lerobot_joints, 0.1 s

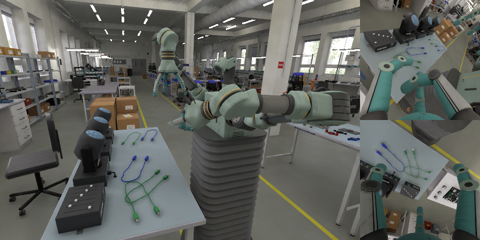R joints 133 2 -85 73 -100 136 119, 379 57 1375, 0 0 -100, 0 100 0, 142, tips 0 -82 147, 71 41 147, -71 41 147. L joints 18 111 -8 112 -29 60 -106, 406 318 1307, 42 -80 -43, -19 -54 82, 36, tips 0 -28 102, 21 -13 147, -21 -12 147. Torso joints 437. Base. Camera 574 932 1505, -27 -92 -29, -96 28 1
{"right_j1.pos": 133.2, "right_j2.pos": 1.9, "right_j3.pos": -84.6, "right_j4.pos": 73.0, "right_j5.pos": -99.7, "right_j6.pos": 135.6, "right_j7.pos": 118.9, "right_grip.pos": 100, "right_thumb_x.pos": 0.0, "right_thumb_y.pos": -81.8, "right_thumb_z.pos": 146.7, "right_index_x.pos": 70.7, "right_index_y.pos": 40.8, "right_index_z.pos": 146.7, "right_middle_x.pos": -70.7, "right_middle_y.pos": 40.8, "right_middle_z.pos": 146.7, "left_j1.pos": 17.5, "left_j2.pos": 110.8, "left_j3.pos": -8.2, "left_j4.pos": 111.7, "left_j5.pos": -29.5, "left_j6.pos": 60.2, "left_j7.pos": -105.5, "left_grip.pos": 25, "left_thumb_x.pos": 0.0, "left_thumb_y.pos": -27.9, "left_thumb_z.pos": 102.3, "left_index_x.pos": 21.4, "left_index_y.pos": -12.5, "left_index_z.pos": 146.6, "left_middle_x.pos": -21.3, "left_middle_y.pos": -12.3, "left_middle_z.pos": 146.5, "t1.pos": 437.3, "forward.pos": 0.0, "left.pos": 0.0, "turn_left.pos": 0.0}

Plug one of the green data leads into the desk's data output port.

{"right_j1.pos": 133.1, "right_j2.pos": 2.0, "right_j3.pos": -84.6, "right_j4.pos": 73.2, "right_j5.pos": -99.7, "right_j6.pos": 135.5, "right_j7.pos": 119.0, "right_grip.pos": 100, "right_thumb_x.pos": 0.0, "right_thumb_y.pos": -81.8, "right_thumb_z.pos": 146.7, "right_index_x.pos": 70.7, "right_index_y.pos": 40.8, "right_index_z.pos": 146.8, "right_middle_x.pos": -70.7, "right_middle_y.pos": 40.8, "right_middle_z.pos": 146.8, "left_j1.pos": 20.5, "left_j2.pos": 102.2, "left_j3.pos": -16.7, "left_j4.pos": 116.8, "left_j5.pos": -24.2, "left_j6.pos": 40.3, "left_j7.pos": -105.5, "left_grip.pos": 25, "left_thumb_x.pos": 0.0, "left_thumb_y.pos": -28.8, "left_thumb_z.pos": 101.8, "left_index_x.pos": 21.0, "left_index_y.pos": -12.7, "left_index_z.pos": 146.6, "left_middle_x.pos": -21.0, "left_middle_y.pos": -11.9, "left_middle_z.pos": 146.6, "t1.pos": 437.8, "forward.pos": 0.0, "left.pos": -0.1, "turn_left.pos": 0.0}
